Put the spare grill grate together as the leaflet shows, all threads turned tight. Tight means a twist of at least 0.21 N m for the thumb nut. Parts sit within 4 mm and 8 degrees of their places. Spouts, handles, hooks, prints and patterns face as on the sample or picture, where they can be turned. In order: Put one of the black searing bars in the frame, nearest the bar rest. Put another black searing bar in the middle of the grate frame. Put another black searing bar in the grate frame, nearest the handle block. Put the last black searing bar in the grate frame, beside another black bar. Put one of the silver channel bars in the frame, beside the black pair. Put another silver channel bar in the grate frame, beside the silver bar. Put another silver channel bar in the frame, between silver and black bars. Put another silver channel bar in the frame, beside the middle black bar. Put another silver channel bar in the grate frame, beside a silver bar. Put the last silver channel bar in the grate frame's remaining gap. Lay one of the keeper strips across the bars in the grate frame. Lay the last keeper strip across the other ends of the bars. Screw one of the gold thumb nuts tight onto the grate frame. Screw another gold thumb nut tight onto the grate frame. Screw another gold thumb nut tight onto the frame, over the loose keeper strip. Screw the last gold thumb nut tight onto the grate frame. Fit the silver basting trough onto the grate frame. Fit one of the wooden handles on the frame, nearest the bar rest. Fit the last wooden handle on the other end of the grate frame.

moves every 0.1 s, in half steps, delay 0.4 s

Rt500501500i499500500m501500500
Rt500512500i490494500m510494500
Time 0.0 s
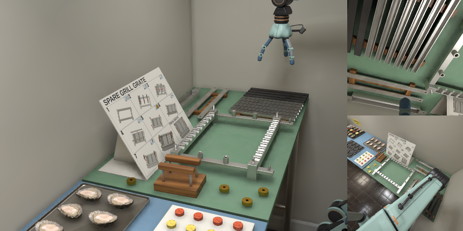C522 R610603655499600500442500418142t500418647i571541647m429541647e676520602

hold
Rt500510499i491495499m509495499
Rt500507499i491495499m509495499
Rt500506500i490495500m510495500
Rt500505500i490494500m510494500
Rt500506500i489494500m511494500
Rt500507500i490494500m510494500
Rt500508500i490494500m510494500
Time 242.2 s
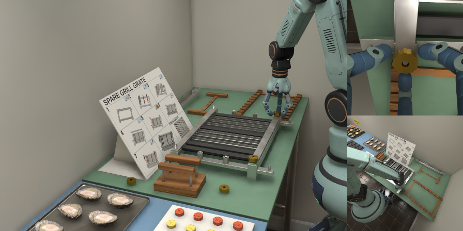C522 R599647608500600500424500565036t500474647i523513647m477513646e613522549

R500500500500388500500
R500500500500390500500
R500500500500390500500
R500500500498392499500
R500500500498390499500
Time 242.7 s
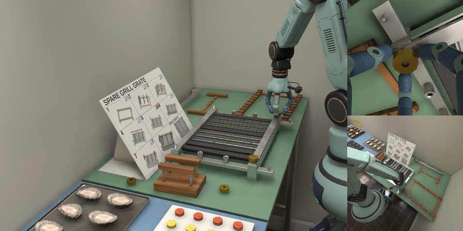C522 R599647608500600500406500467036t500474647i523513647m477513646e613522549

R500500500499396502500
R500500500499436502500
R500500500500476500500
hold
hold
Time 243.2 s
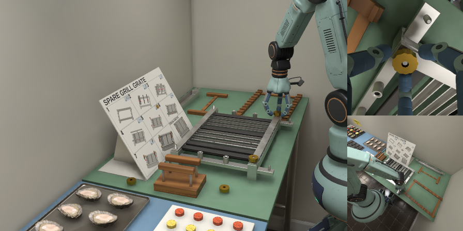C522 R599647608501600500480500402036t500474647i523513647m477513646e613522549

hold
hold
R500502500
hold
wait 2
Rt500506500i495497500m504498500
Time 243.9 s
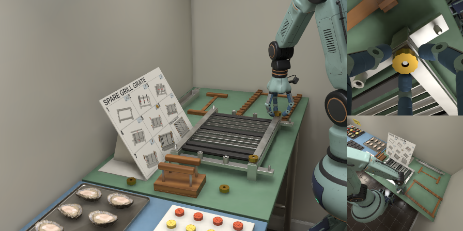C522 R599647608500600500500500400036t500474647i523513647m477513646e613522550

R500500500500502500500
Rt500506500i495497500m504498500
Ri495497500m504498500
Rt500501499i499500499m504498500
R500500500500510500500t500505498i495497498m503498499
R500500500500548500500t500510496i489493494m510494495
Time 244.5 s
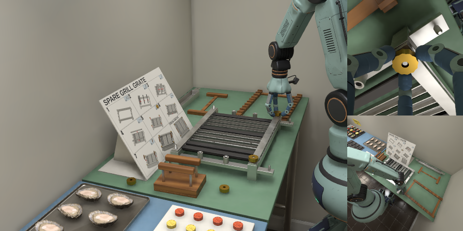C522 R599647608500600500499500400027t500479647i519511647m481511647e613522550

R500500500500588500500t500512495i486492493m512493493
R500500500500606500500i486493493
R500500500501610498500t500512495i485493493m511492494
R500500500501612498500t500513495i483492492m513491493
R500500500500612500500t500514494i482490491m515490492
R500500500500612500500t500515493i481490490m515489491
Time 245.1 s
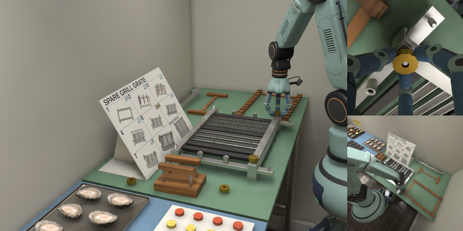C522 R599647608500600500456500410024t500480647i518509647m483511646e613522550

R500500500500612500500
R500500500500612500500
R500498500500610500500
R500498500500610500500
R500500500501610498500
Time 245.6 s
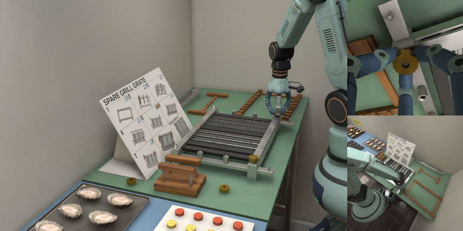C522 R599647608500600500400500494023t500481647i517510647m483511646e613522550

R500500500501612498500
R500500500500612500500
R500500500500610500500
R500500500500610500500
R500500500500610500500
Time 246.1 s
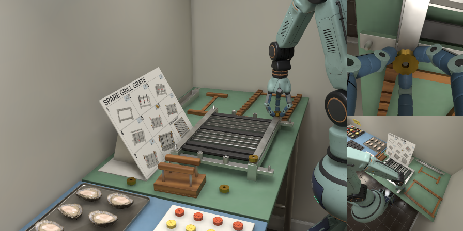C522 R599647608500600500444500583023t500481647i517510647m483510646e613522549

R502500501500610500500
R502500501501610498500
R500500500501610498500
R500498500500612500500
R500498500500612500500
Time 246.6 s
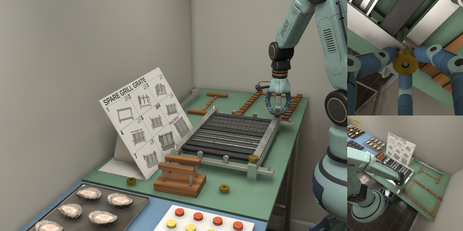C522 R599647608500600500544500590023t500481647i517510647m483510646e613522550

R500500500500612500500
R501500498501612498500
R501500498501612498500
R500500500500612500500
R500498500500610500500
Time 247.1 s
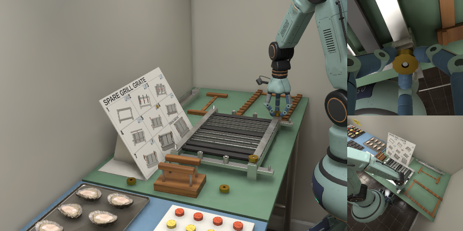C522 R599647608500600500600500508023t500481647i517510647m483510646e613522550

R501498498498604499500
R501500498500564500500
R500500500500524500500
Rt500512495i484492492m513491493
Rt500510496i487493494m510492495
